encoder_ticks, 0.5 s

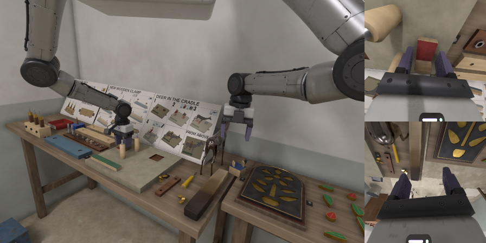R joints -44 32 -12 133 13 -82 39, 120 -273 229, 0 0 -100, -16 -99 0, 72. L joints 13 32 -63 83 29 -62 23, 318 208 61, 1 0 -100, 46 89 0, 51. Torso joints 651. Base. Camera -512 -125 467, 95 6 -31, 8 -100 6
1552,2409,1907,3562,2198,1112,2493,72,2196,2414,1331,2988,2380,1343,2306,51,651,0,0,2048

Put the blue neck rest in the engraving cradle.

1741,2548,1768,3347,2316,1256,2134,65,2273,2559,1262,3168,2483,1286,2054,90,652,0,0,2048
